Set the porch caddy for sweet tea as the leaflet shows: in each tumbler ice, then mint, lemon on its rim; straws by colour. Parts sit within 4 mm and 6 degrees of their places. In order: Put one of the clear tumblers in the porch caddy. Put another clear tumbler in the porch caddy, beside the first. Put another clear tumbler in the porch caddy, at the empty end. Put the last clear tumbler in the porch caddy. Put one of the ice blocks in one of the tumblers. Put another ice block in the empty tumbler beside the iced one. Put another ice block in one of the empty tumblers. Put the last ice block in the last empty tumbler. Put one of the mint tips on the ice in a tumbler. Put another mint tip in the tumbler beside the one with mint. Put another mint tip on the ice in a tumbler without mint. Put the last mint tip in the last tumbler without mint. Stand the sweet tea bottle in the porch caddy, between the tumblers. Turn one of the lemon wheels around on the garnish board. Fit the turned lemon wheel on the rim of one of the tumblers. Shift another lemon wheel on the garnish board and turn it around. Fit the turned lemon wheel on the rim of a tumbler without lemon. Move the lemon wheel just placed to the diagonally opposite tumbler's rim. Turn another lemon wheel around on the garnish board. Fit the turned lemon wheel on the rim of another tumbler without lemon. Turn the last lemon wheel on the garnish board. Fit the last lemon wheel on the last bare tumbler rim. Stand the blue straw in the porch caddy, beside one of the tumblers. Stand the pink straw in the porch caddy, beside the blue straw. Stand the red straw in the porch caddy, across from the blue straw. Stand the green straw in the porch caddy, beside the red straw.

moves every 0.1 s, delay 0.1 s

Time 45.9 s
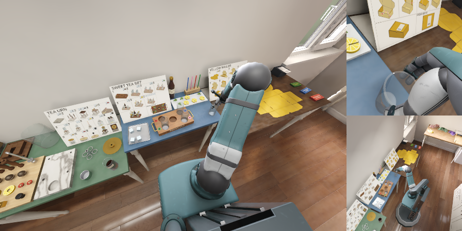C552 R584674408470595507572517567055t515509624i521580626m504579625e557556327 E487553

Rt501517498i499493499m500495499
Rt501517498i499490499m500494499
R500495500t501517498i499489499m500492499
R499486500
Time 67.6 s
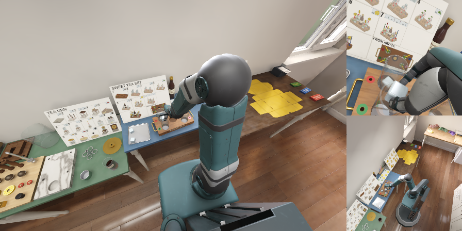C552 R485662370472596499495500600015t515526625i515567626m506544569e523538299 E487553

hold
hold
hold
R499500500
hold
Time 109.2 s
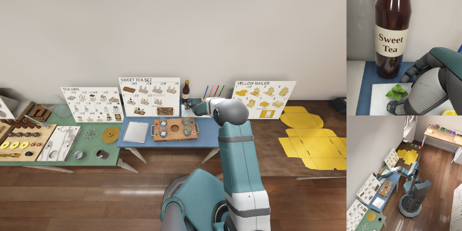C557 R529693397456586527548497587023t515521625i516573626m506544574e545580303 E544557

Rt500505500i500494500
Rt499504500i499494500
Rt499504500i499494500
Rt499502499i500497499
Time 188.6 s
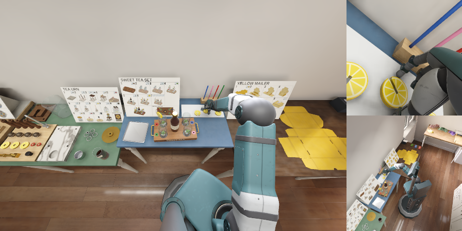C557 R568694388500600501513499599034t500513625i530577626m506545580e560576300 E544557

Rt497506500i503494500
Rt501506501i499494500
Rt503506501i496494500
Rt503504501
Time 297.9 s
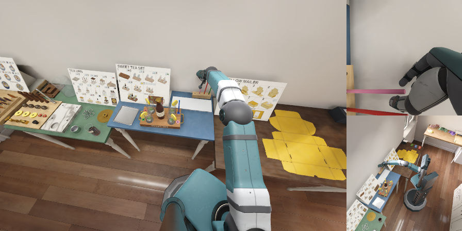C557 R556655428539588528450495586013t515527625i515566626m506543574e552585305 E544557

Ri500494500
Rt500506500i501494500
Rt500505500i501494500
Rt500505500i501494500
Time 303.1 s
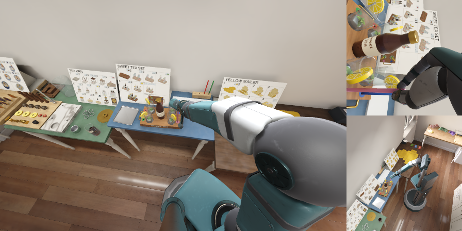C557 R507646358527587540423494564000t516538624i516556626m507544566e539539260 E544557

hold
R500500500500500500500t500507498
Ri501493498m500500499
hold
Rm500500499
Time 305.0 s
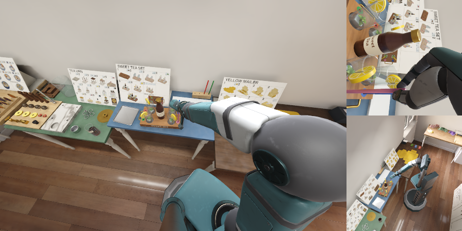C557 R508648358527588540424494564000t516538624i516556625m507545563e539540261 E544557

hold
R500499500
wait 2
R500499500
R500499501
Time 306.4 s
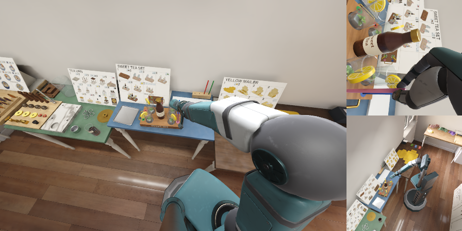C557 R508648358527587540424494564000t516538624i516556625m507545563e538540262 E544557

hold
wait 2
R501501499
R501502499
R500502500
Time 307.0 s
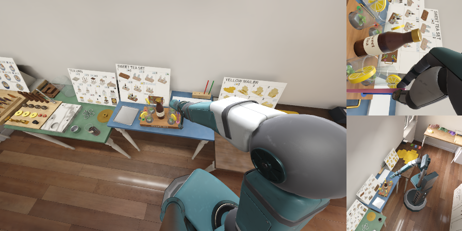C557 R508649358527587540424494564000t516538624i516556625m507545563e538540262 E544557

R500502500
R500503500
R501503499
R501504499
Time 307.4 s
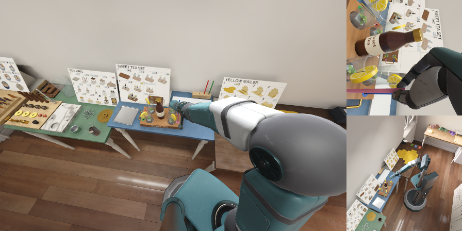C557 R508650358527588540424494564000t516538624i516556625m507545563e538541263 E544557

R500505499
R500506499
R500505499501500501500
R501505499
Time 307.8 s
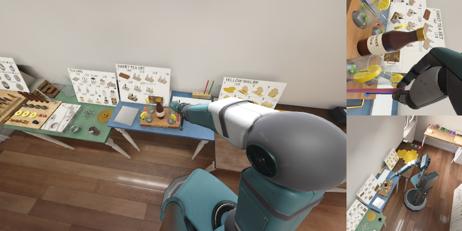C557 R508652358527588540424494564000t516538624i516556625m507545563e538541264 E544557

R501505499
R501505499
R500503500
R500501500
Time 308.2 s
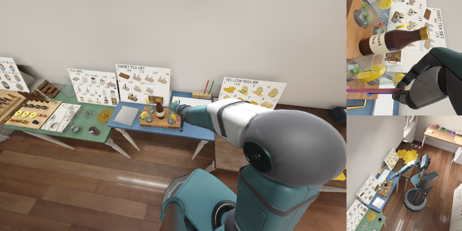C557 R508654357527587541424493564000t516538624i516556625m507545563e537542265 E544557

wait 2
Rt500507498i501492498
Rt500502499i500498499
Rt500499500i500501500
Rt500497500i500503500
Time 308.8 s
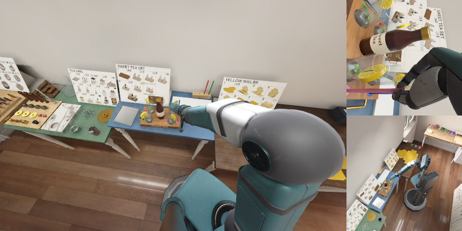C557 R508654357527587541424493564000t516538624i516557625m507545563e537542265 E544557

Rt500497500i500503500
hold
Rt500497500m500500502
Rm500500504
R500498500i499501500m500499504
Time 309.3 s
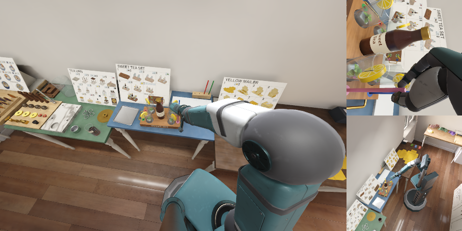C557 R508654357527587541424493564003t515534624i516560625m507545563e537542265 E544557

R500488500m499499507
R501477500t500498500i499502500
R502468502500501500500m500501504
R504466508m500500502
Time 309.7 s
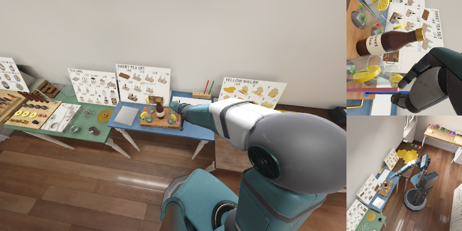C557 R508650357527587541424493564005t515533624i515562625m506543571e538540262 E544557

R510472523500504500500m500500502
R517481538500506500500
R524489550499508500500m500500502
R528494557499509501500
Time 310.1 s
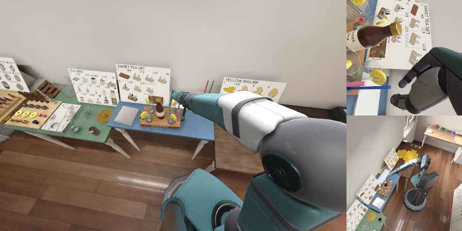C557 R513637369529588539428493569007t515531624i515563625m506543573e541541264 E544557

R532497558499509501500
R534499558500508500500
R537501557500508500500
R539503556500509501500
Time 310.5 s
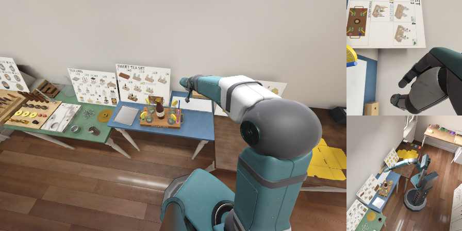C557 R527636393533589533437494578007t515531624i515563625m506543574e543551280 E544557

R542506553500509501500
R545509550500508501500
R549512545500509501500
R551516539500509501500
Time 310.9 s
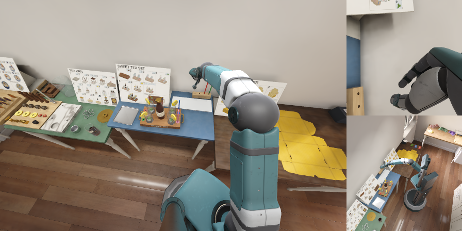C557 R542638412535590528447495584007t515531624i515563625m506543574e547563292 E544557

R550518531500508501500
R545518522500507501500
R535515514501505500500
R524511508501504500500
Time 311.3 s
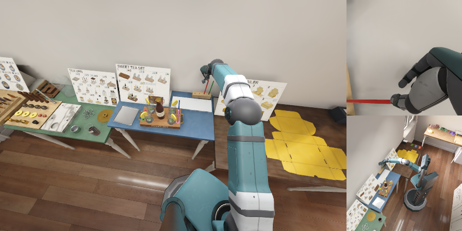C557 R562645426536591522457495590007t515531624i515563625m506543574e554580303 E544557

R512506504
R505502501
hold
hold
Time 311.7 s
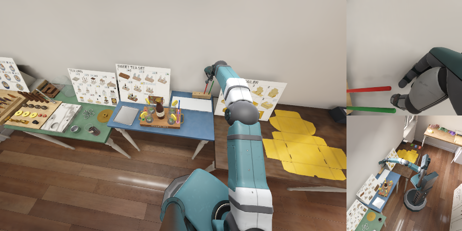C557 R568648428537591521461495592007t515531624i515563625m506543574e557585305 E544557

R498506499
R496513499500499500500
R495516499
R496514499
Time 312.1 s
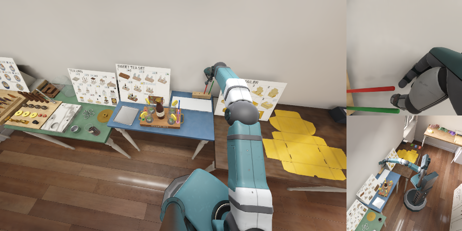C557 R568651428537591521460494592007t515531624i515563625m506543574e557586305 E544557

R497508498
R499502499
hold
Rt500504500i501495500
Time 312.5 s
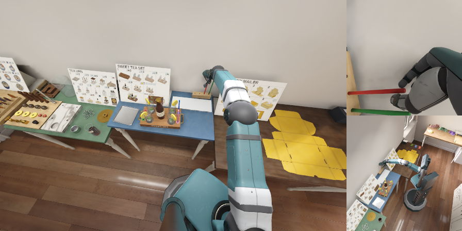C557 R567655427537591522460494591007t515531624i515563625m506543574e556586305 E544557

hold
Rt500504500i501495500
Rt500504500i501495500
Ri500495500
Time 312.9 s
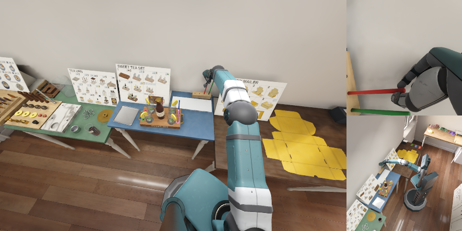C557 R567655427537591522460494591001t515535624i516558626m506543574e556586305 E544557

Rt500504500i500494500
Rt500503499i500496498m500500499
Rt501507498i502493497m500500497
Rt501511496i502490495
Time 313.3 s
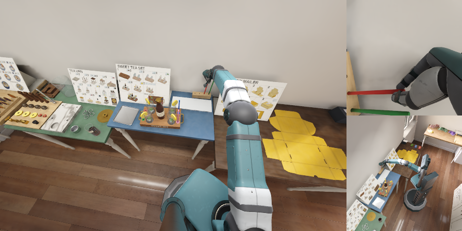C557 R567655427537591522460494591000t515536625i516555626m506543574e556586305 E544557

Rt501510496m500500497
Rt501511496m500500497
Ri501490497m500500497
Rm500500497
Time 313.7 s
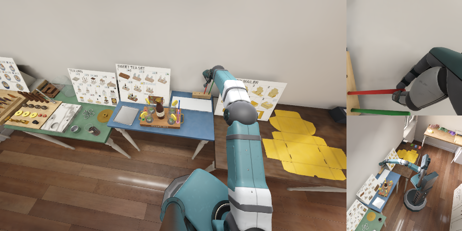C557 R567655427537591522460494591000t515537624i516555625m506544570e556586305 E544557

R500499500
R500493500m500500497
R500486500
R500482500m500500497
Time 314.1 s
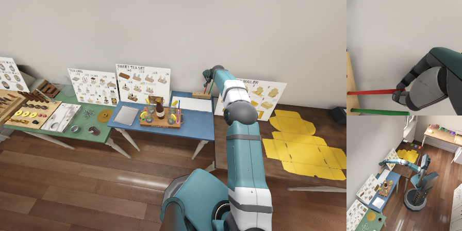C557 R567654427537591522460494591000t515537624i516555626m506544567e556586305 E544557

R500481499
R500481500m500501498
R500481500
R500480500
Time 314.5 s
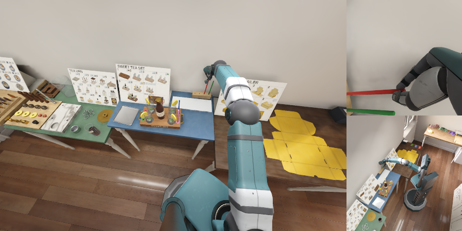C557 R566646427537591522460494591000t515537624i516555626m507544564e556583304 E544557

R499478499
R494471497500499500500
R486465495500498500500
R473464491500496500500
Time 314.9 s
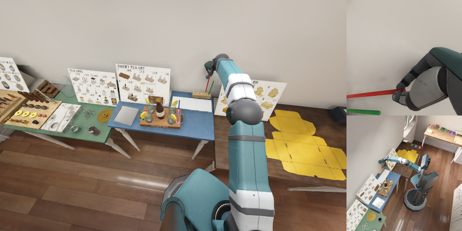C557 R565636427536591522459494591000t515537624i516555626m507545564e556580302 E544557

R462468487500495500500
R456472484500494500500
R452476483499493500500
R451479483499493500500
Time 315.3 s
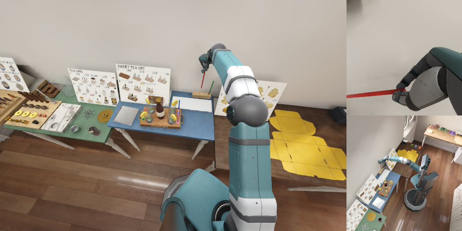C557 R551622422535590525453494588000t515537624i516555626m507545564e550570297 E544557

R450481483500492500500
R450482482500492500500
R449483482499492500500
R448485483499492500500
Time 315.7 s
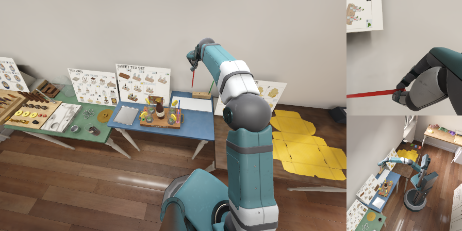C557 R530614415532590529443494582000t515537624i516555626m507545564e543562291 E544557

R448487483500492500500
R448488482500492501500
R447489481500492501500
R447492481499492500500
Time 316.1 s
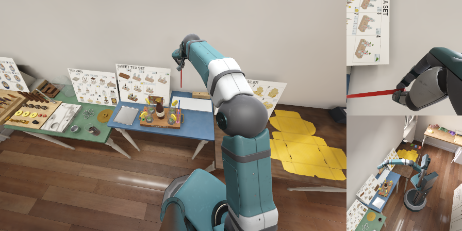C557 R509608408528590532434494575000t515537624i516555626m507545564e536558286 E544557

R446494482499491500500
R446496482500491500500
R446498481500491501500
R446500481500492501500
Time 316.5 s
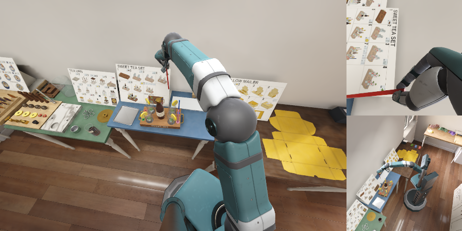C557 R486605401524590535425495566000t515537624i516555626m507545564e529557283 E544557

R446502481500492500500
R446504481500491500500
R447505481500492500500
R448509482500492501500
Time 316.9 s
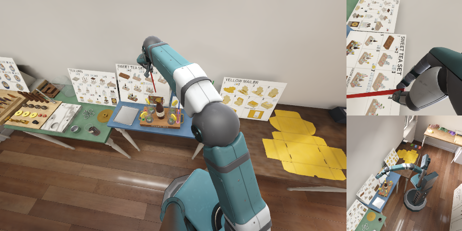C557 R464606393520591538417495556000t515537624i516555626m507545564e521560282 E544557

R452515483500493501500
R460528486500494500500
R469539489500495500500
R480549492
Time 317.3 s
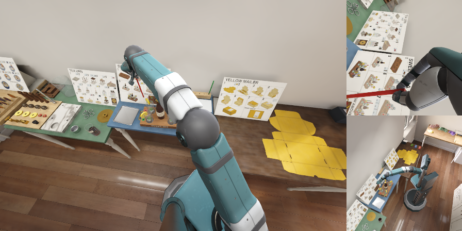C557 R444613387516591539412495547000t515537624i516555626m507545564e513565282 E544557

R488552495500498501500
R496550497
R502544498500500500500
R509531498
